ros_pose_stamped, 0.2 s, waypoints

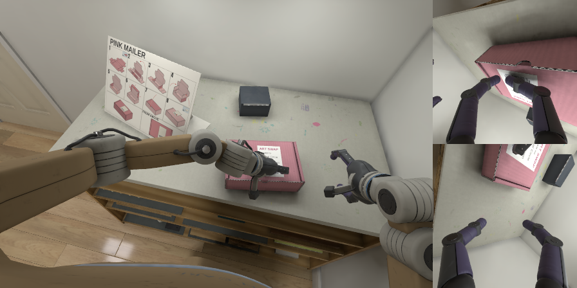R 443 -212 156, 64 9 -77, 67 43 61, 66, tips 0 -42 146, 0 41 147. L 447 -66 83, 44 -51 -74, 13 85 -52, 8, tips 0 9 142, 0 -16 147. Base. Head 16 53. Camera 86 21 653, 58 16 -80, 27 -96 0
right_pose: {position: {x: 0.4426, y: -0.2124, z: 0.1556}, orientation: {x: 0.489, y: 0.802, z: 0.215, w: 0.267}}
right_gripper: {position: 0.0660}
right_thumb: {thumb_x: 0.0000, thumb_y: -0.0420, thumb_z: 0.1463}
right_index: {index_x: 0.0000, index_y: 0.0407, index_z: 0.1469}
left_pose: {position: {x: 0.4468, y: -0.0659, z: 0.0834}, orientation: {x: -0.002, y: 0.932, z: -0.277, w: 0.235}}
left_gripper: {position: 0.0077}
left_thumb: {thumb_x: 0.0000, thumb_y: 0.0087, thumb_z: 0.1424}
left_index: {index_x: 0.0000, index_y: -0.0156, index_z: 0.1470}
base: {forward: 0.0000, left: 0.0000, turn_left: 0.000}
head: {pan: 0.278, tilt: 0.927}

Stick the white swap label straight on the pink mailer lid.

right_pose: {position: {x: 0.4425, y: -0.2127, z: 0.1554}, orientation: {x: 0.489, y: 0.802, z: 0.215, w: 0.266}}
right_gripper: {position: 0.0662}
right_thumb: {thumb_x: 0.0000, thumb_y: -0.0420, thumb_z: 0.1466}
right_index: {index_x: 0.0000, index_y: 0.0410, index_z: 0.1469}
left_pose: {position: {x: 0.4459, y: -0.0669, z: 0.0775}, orientation: {x: -0.001, y: 0.933, z: -0.276, w: 0.233}}
left_gripper: {position: 0.0251}
left_thumb: {thumb_x: 0.0000, thumb_y: 0.0267, thumb_z: 0.1488}
base: {forward: 0.0000, left: -0.0001, turn_left: 0.000}
head: {pan: 0.276, tilt: 0.926}
